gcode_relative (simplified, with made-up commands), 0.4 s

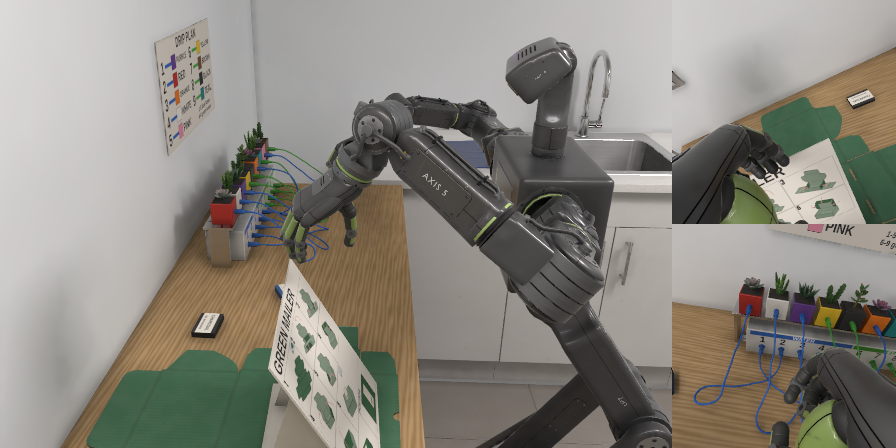R 433 -299 197, 12 42 -90, 96 -27 1, 10, tips 17 30 106, 18 65 108, 6 44 74, -10 40 66, -21 39 59. L 433 345 334, -12 -24 -96, -99 -7 14, 57, tips 15 -13 124, 21 -85 126, 4 -86 125, -13 -87 122, -28 -84 110. Base. Camera 363 1224 764, 6 -91 -41, -100 -6 -1

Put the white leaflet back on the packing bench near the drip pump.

T2 G91 G1 X37.9 Y67.1 Z-10.4 A7.0 B7.3 C-7.7 S45.9
T2 M100 (thumb) 0.0 -1.8 0.1
T2 M100 (index) 0.0 4.3 0.1
T2 M100 (middle) 0.0 4.7 0.1
T2 M100 (ring) 0.0 6.3 0.0
T2 M100 (little) 0.1 3.6 0.2
